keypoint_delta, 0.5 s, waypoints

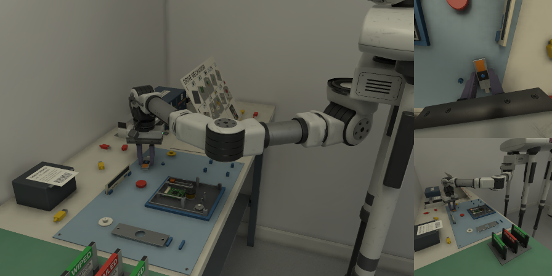R -187 568 1041, 0 100 0, -100 0 1, 25. Base. Camera 584, 1 42 91, 100 -3 0

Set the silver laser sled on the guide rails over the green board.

R512477481493500499505499502
